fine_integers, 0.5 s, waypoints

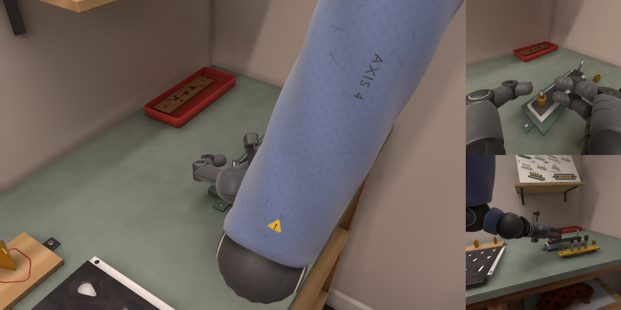R 729 -188 949, 84 -41 -34, -45 -90 -1, 34, tips 0 -29 159, 15 28 160, -15 28 161. Base. Camera 297 172 1403, 60 -50 -62, -61 -79 4
72890,-18780,94909,23215,-5545,16259,3447,0,-2920,15922,1517,2756,16033,-1517,2797,16056,0,0,0

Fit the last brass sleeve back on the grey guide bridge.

72866,-18832,98777,24175,-7321,14659,3525,0,-2911,15925,1517,2769,16023,-1517,2809,16046,9,-4,1
